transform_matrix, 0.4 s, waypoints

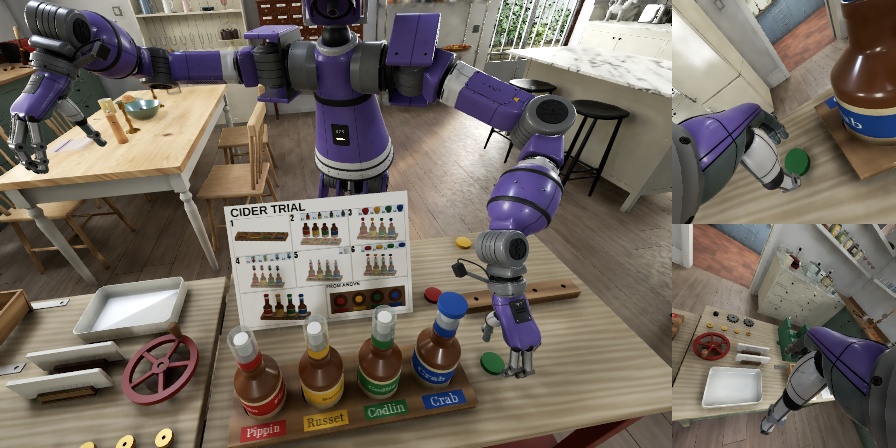R 516 -395 410, 0 0 -100, 100 -6 0, 96, tips 15 -12 123, 21 106 124, 4 106 125, -13 107 122. L 479 461 48, 0 0 -100, -86 -51 0, 58, tips 15 -10 124, 24 -83 125, 6 -83 125, -10 -40 66. Base. Camera 871 262 643, -74 -26 -62, -30 95 -4
right matrix: 0.056 0.998 -0.001 0.516 0.998 -0.056 -0.003 -0.395 -0.003 -0.001 -1.000 0.410; gripper: 0.096; thumb: 0.015 -0.012 0.123; index: 0.021 0.106 0.124; middle: 0.004 0.106 0.125; ring: -0.013 0.107 0.122
left matrix: 0.512 -0.859 -0.004 0.479 -0.859 -0.512 -0.001 0.461 -0.001 0.004 -1.000 0.048; gripper: 0.058; thumb: 0.015 -0.010 0.124; index: 0.024 -0.083 0.125; middle: 0.006 -0.083 0.125; ring: -0.010 -0.040 0.066
base: 0.000 0.000 0.000

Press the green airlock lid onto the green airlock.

right matrix: 0.056 0.998 -0.001 0.516 0.998 -0.056 -0.003 -0.395 -0.003 -0.001 -1.000 0.409
left matrix: 0.512 -0.859 -0.003 0.479 -0.859 -0.512 0.000 0.461 -0.001 0.003 -1.000 0.019; gripper: 0.053; thumb: 0.015 -0.013 0.124; index: 0.024 -0.080 0.125; middle: 0.006 -0.080 0.125
